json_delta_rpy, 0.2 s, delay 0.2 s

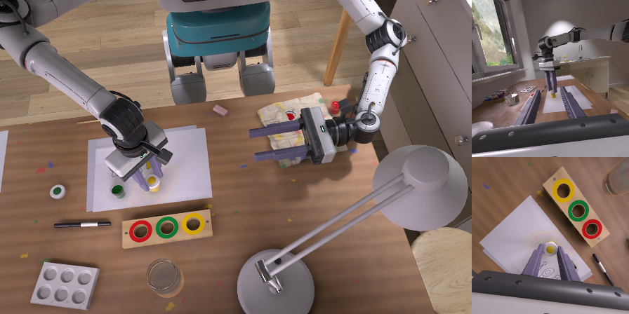R 500 -244 798, 0 0 -100, 64 -77 0, 35. L 499 15 884, 0 -100 0, -100 0 0, 51. Base. Camera 924 -100 1629, -47 7 -88, 17 98 -1

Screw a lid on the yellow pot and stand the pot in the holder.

{"right": {"grip": 0.19}}
